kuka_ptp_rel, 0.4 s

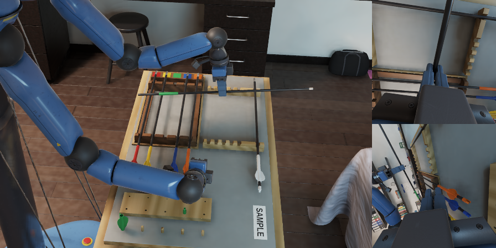R joints 9 23 62 65 -89 -6, 590 -88 144, 11 90 -42, -2 -42 -91, 7. L joints 10 32 77 3 -100 -12, 642 299 174, 15 -2 -99, -6 -100 1, 8. Torso joints 793. Base. Camera 626 -1285 1229, -6 79 -61, 100 9 1

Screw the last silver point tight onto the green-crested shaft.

R: PTP_REL {A1 1.11, A2 0.40, A3 -8.09, A4 16.27, A5 -0.58, A6 -6.22}
R: GRIP(0.3)
L: PTP_REL {A1 0.10, A2 0.25, A3 -0.38, A4 0.23, A5 -0.29, A6 -37.00}
L: GRIP(0.0)
